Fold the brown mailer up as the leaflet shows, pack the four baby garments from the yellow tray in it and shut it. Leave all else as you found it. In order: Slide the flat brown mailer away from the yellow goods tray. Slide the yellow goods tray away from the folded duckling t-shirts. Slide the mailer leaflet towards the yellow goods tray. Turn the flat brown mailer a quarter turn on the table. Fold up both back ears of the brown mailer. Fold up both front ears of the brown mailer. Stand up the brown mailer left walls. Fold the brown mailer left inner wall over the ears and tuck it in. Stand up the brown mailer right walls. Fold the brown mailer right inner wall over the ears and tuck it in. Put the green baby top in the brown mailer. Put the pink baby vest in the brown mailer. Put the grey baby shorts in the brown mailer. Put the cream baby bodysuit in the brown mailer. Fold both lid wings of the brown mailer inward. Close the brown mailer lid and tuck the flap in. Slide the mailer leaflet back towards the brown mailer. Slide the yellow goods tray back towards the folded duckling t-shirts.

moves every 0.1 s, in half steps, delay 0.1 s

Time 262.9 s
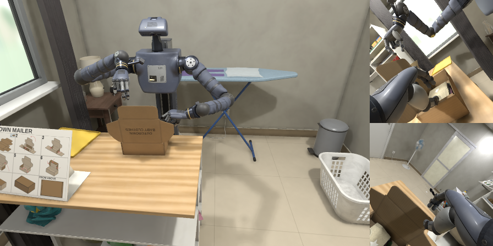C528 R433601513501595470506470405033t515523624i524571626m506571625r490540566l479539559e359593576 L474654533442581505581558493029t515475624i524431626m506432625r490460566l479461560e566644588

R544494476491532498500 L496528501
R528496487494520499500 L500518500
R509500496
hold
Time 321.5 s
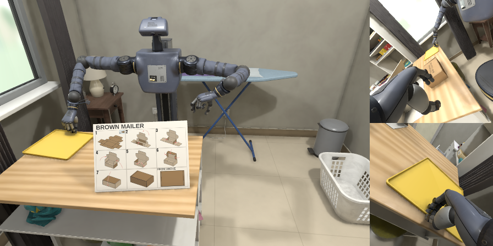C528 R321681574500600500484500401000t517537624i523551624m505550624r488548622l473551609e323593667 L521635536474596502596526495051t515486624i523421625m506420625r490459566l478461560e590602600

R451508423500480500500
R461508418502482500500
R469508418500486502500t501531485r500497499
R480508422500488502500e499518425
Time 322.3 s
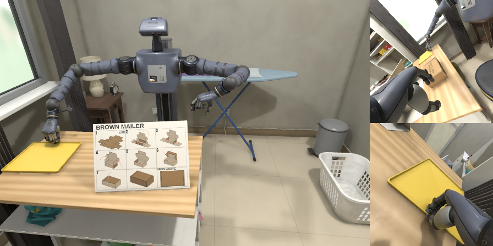C528 R309681543500600500504500400000t517538624i523551624m505550624r487548622l473551609e321601638 L521635536474597502596526495051t515486624i523421625m506420625r490459566l478461560e590602600

R501508473
R501508484
hold
hold
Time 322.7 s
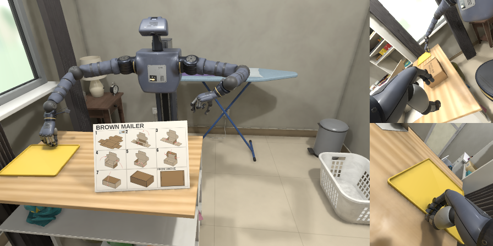C528 R309681538500600500504500400000t517538624i523551624m504550624r488548622l473551609e321603633 L521635536474597502596526495051t515486624i523421625m506420625r490459566l478461560e590602600

R502508489500498500500t500531485r501496498
R506508479502494500500
R508508466502492500500
R510508455500490500500
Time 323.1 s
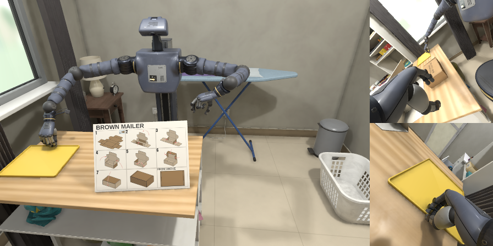C528 R309681535500600500506500400000t517538624i523551624m504550624r488548622l473551609e322604629 L521635536474597502596526495051t515486624i523421625m506420625r490459566l478461560e590602600

R514508445500490500500
R517508436500492500500
R516508432502494500500
R516508432e532514429
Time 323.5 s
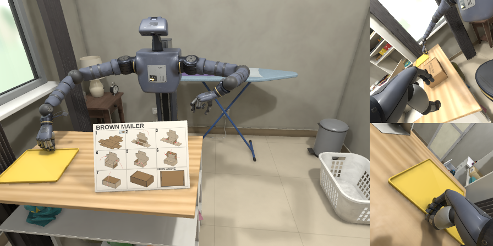C528 R311681524500600500512500401000t517538624i523551624m504550624r488548622l473551609e325606620 L521635536474597502596526495051t515486624i523421625m506420625r490459566l478461560e590602600

R516508440e531508437
R513508451
R510510464
R507510474
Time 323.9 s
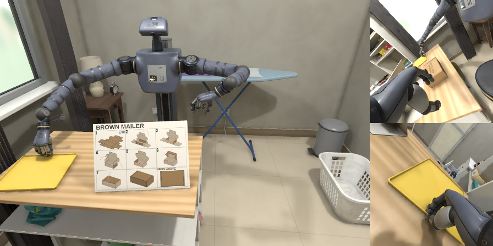C528 R314681512500600500513500401000t517538624i523551624m504550624r488548622l473551609e331609607 L521635536474597502596526495051t515486624i523421625m506420625r490459566l478461560e590602600

R505508485
hold
hold
hold
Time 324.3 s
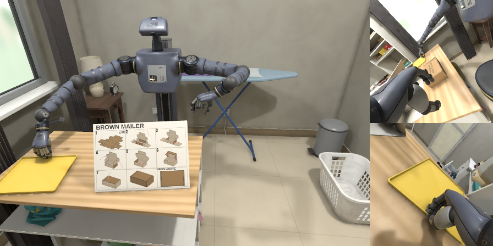C528 R315681508500600500513500401000t517537624i523551624m504550624r488548622l473551609e334610603 L521635536474597502596526495051t515486624i523421625m506420625r490459566l478461560e590602600

Rt499516494i498493497m500497499r500498499
Rt500499500i500499500m500499500r500499500
Rt500499500i500502500m500502500r500502500l500502500
Rt500498500i501503500m500503500r500503500l500503500
Rt500498499i501505500m500505500r500505500l500505500
Rt499494500i501511501m500511501r500512500l500510500
Rt499485500i500520502m500517501r500517500l500520500
